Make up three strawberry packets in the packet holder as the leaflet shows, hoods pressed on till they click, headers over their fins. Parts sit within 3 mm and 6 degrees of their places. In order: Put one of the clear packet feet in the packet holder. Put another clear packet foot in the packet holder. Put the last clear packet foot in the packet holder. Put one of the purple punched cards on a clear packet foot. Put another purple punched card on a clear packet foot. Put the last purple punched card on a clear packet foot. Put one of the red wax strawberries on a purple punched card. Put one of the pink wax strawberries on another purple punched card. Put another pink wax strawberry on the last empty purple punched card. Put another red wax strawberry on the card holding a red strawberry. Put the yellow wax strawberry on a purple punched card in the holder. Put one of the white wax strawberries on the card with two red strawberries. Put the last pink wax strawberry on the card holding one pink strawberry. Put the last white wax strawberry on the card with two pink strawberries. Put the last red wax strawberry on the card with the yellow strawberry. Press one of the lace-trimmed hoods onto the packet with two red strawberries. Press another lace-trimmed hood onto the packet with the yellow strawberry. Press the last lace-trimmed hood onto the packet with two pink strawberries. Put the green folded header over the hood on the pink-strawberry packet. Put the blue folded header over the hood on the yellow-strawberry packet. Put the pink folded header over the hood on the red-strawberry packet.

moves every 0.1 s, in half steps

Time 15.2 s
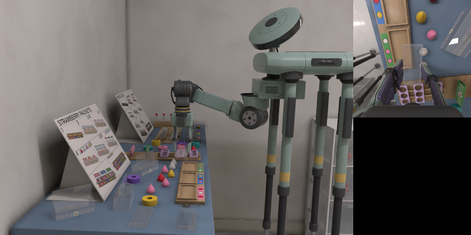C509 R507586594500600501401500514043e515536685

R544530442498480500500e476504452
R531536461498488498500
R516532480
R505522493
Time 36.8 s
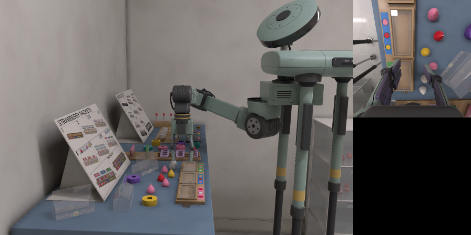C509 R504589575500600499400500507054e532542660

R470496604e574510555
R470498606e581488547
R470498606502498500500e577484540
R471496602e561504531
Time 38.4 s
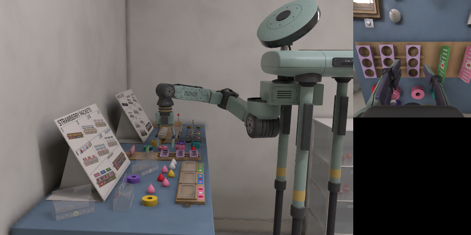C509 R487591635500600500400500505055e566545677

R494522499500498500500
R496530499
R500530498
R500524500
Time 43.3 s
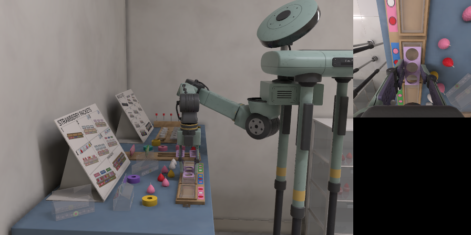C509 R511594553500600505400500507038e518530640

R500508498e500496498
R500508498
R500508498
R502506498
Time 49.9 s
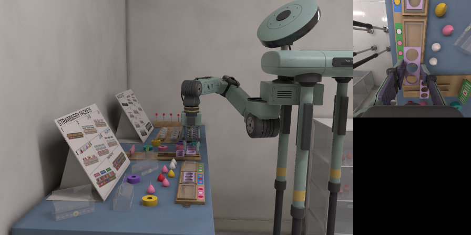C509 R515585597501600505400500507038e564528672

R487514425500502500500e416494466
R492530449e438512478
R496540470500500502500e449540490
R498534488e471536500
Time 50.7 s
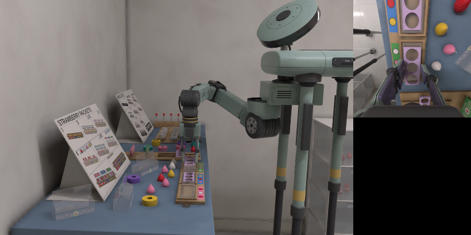C509 R513594586500600505400500508038e547533667

hold
hold
R500502500
R500506500
R500508500
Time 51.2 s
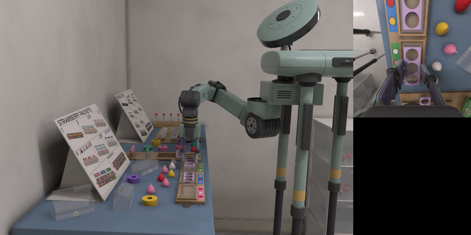C509 R513595586501600505400500508038e547534667

R500510500
R500510500
R500508498
R499504496
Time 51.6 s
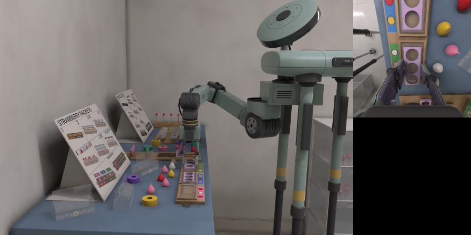C509 R513597586500600505400500508038e546534667

hold
R500500500500500500510
R500500500500500500507
hold
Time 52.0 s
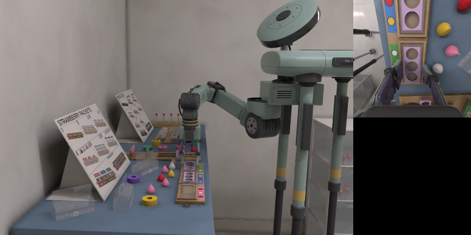C509 R513597586500600505400500508045e546534667

hold
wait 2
R500486502
R499470506500500500509
R495462527498500500500
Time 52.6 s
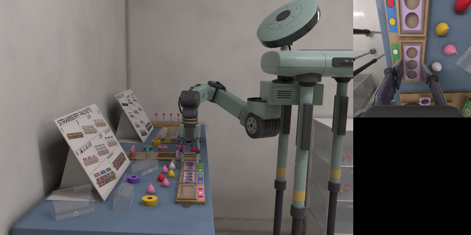C509 R513594586500600505400500508045e547534667

R490462553e552502526
R485472580498498500500e571518537
R482488595498496500500e577530538
R480496606496498501500e580538535
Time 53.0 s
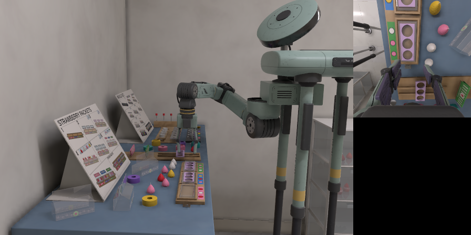C509 R510588603500600503400500506054e561537675

R482496604498498500500e574526526
R482496604498498500500e576498515
R482498595498498500500e563492508
R485506580500498500500e544506507
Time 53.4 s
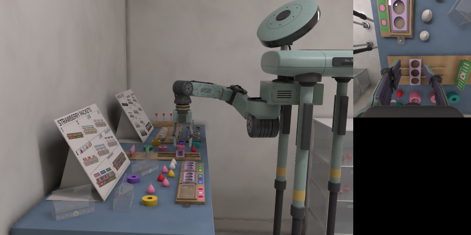C509 R506587625500600500400500505054e577540679

R489516559500498500500e525516505
R493520536
R497518517
R498510502
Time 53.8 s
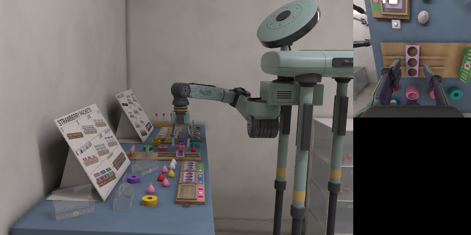C509 R505590634500600500400500504054e581543680

hold
hold
hold
R500510500
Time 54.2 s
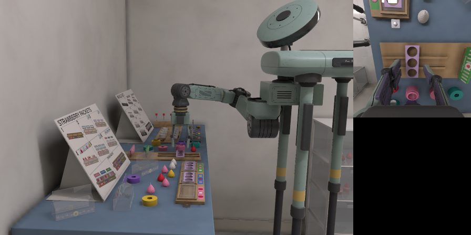C509 R504591633500600500400500504054e581544680

R498522498
R498530498
R500530498
R502524500
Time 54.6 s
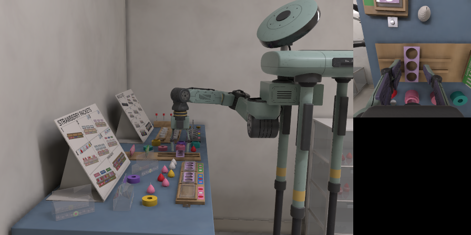C509 R504596633500600500400500504054e581547680

R500514500
R500506500
R500502500
R500500500500500500479
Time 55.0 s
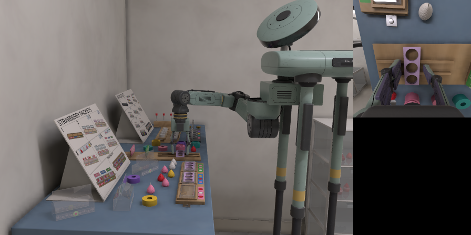C509 R504599633500600500400500504054e581548680

hold
hold
hold
hold
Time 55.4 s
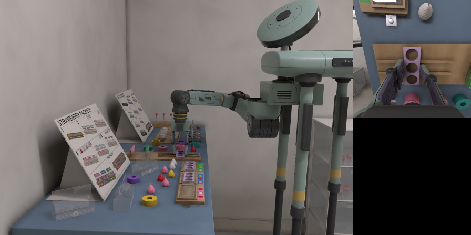C509 R504599633500600500400500504038e581548680

hold
hold
R500500500500500500494
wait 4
R500486500
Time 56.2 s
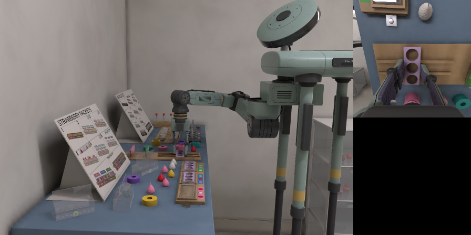C509 R504598633500600500400500504038e581548680

R499472496e500480498
R500460480e489470494
R502456457e476470493
R502464428e459466488
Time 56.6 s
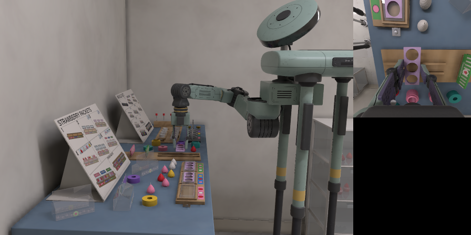C509 R504590627500600500400500504038e578543679

R504476407e444466483
R504486395502502500500e430464477
R503494393e426468474
R503496393e422468467
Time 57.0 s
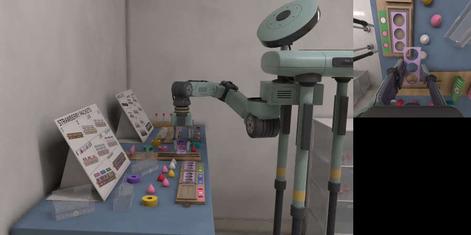C509 R505587604500600502400500505038e563534674

R501496394e418468457
R503496391500502500500e415466450
R504498395e408490447
R503496393500500500500e400506440
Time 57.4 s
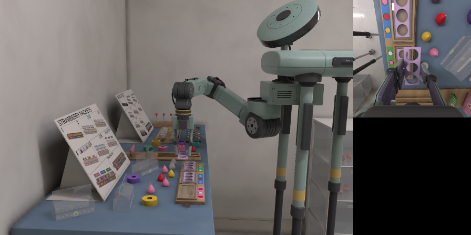C509 R506586580500600503400500506038e544528664

R501496394500500500500e404500429
R502496396500502500500e408508425
R503496393500502500500e412506416
R503498393e427492409
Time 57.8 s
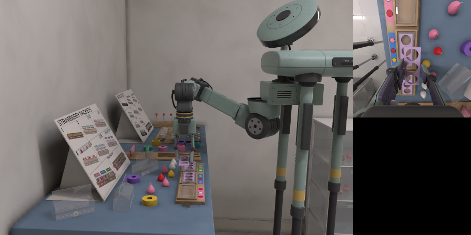C509 R507585557500600504400500507038e523529646

R504498395500502500500e438486404
R504498395e435512401
R501500394500500500500e440516396
R500510398
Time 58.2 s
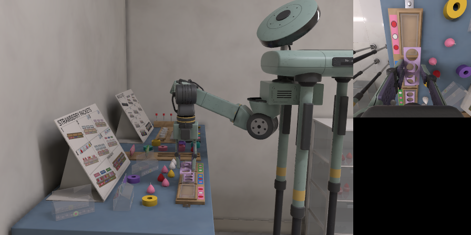C509 R507585534501600505400501507038e510529624

R504518405500500502500
R502528428
R500536451
R500532478
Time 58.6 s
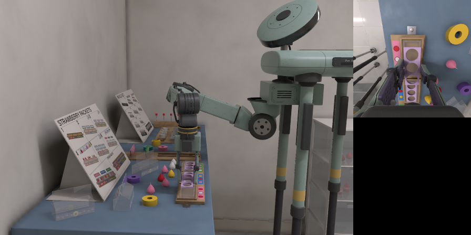C509 R508592519500600506400500507038e504532607

R500522492e499502494
R500512498e500500502
hold
hold
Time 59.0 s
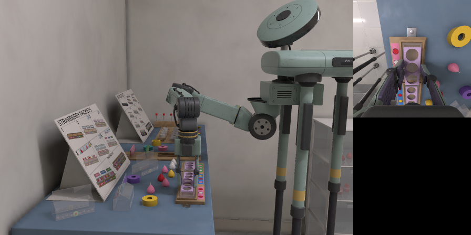C509 R508594519500600505400500507038e504532606

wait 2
R500502500
R500506500
R502510500
R502512500
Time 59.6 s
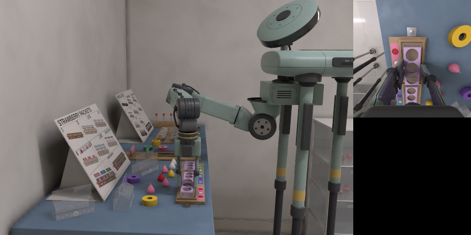C509 R508595519500600505400500507038e503533606

R500510500
R500508498
R499504496
R499502496
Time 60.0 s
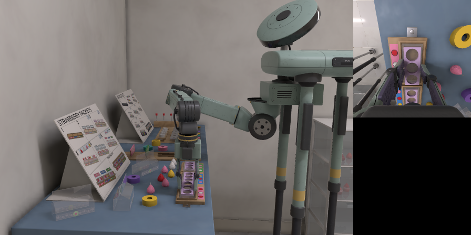C509 R508597519500600505400500507038e503534606

R500500498500500500510
R500500500500500500507
hold
hold
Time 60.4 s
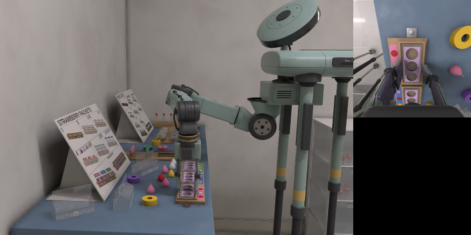C509 R508597518500600505400500507045e503534606

hold
hold
R500488500
R499474504
R489462518
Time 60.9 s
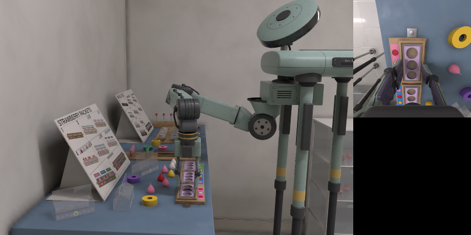C509 R508595518500600505400500507045e503533606

R477460537498502500500e514484540
R461472559e519490564
R450486575498500498500e522504577
R445494584496498499500e525514583
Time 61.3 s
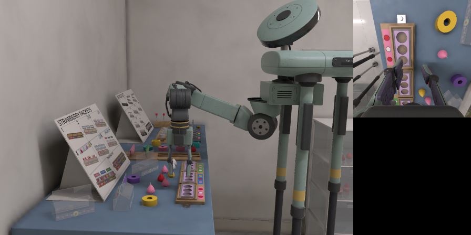C509 R500588530500600503400500508045e507532619

R447496584e526518580
R449496582498500500500e529514572
R452498575498500500500e528510560
R461506561
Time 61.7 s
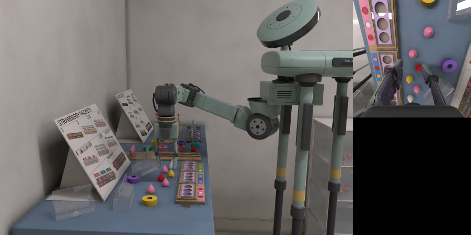C509 R489587548501600500400501507045e513535635

R472516544
R484520524500502502500
R494516509
R498510502500500500500
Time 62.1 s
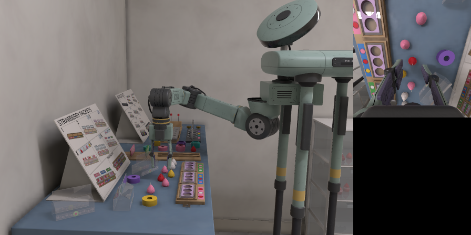C509 R485591554500600500400500508045e515538639

hold
hold
hold
R500512500
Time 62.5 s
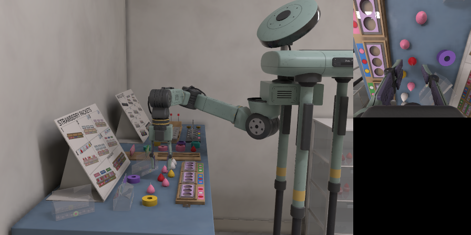C509 R485591555500600500400500508045e515538639

R498526500
R498536500
R500540500
R502530500
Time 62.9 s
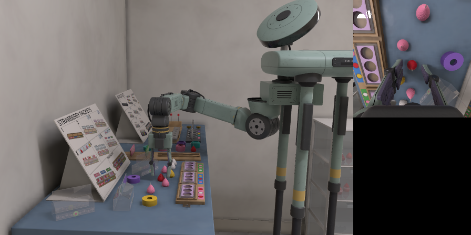C509 R485599555500600500400500508045e514542640

R500518498e500502502
hold
R500502500
hold
R500500500500500500474
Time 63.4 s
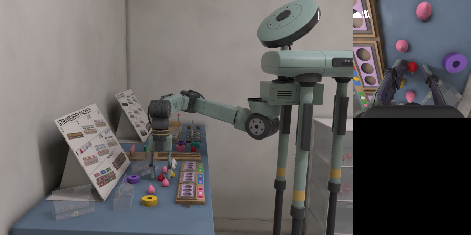C509 R485601554500600500400500508045e514543640

hold
hold
hold
hold
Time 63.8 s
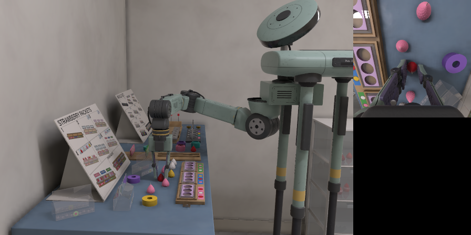C509 R485601554500600500400500508023e514543640

hold
hold
hold
R500500500500500500496
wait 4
R500486500
R502470500
